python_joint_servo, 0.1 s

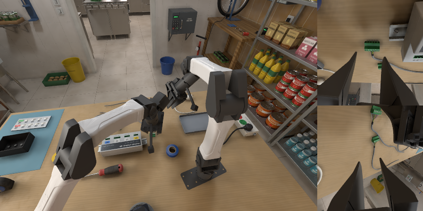R joints -13 7 97 69 53 -18, 359 -274 142, 21 56 -80, -19 83 53, 33. L joints 64 47 55 57 104 31, 306 -152 50, 37 -20 -91, 50 87 2, 46. Camera -84 -30 648, 66 -26 -70, -37 -93 0
right.servo_j([-0.219, 0.125, 1.698, 1.213, 0.933, -0.311])
right.gripper.move(0.033)
left.servo_j([1.109, 0.817, 0.966, 1.003, 1.814, 0.537])
left.gripper.move(0.046)

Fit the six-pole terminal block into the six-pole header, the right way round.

left.servo_j([1.120, 0.851, 0.903, 1.071, 1.873, 0.706])
